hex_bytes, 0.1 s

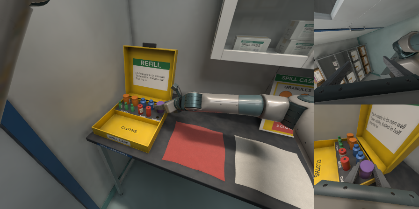R 17 445 596, -52 56 65, 78 0 62, 49. L -291 -152 -104, -22 73 -64, 37 67 64, 128. Base. Head -2 36. Camera 514, 0 59 81, 100 0 0

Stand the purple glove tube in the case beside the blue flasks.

7FA7FD808800800800A54800800800800800800000800800800800800
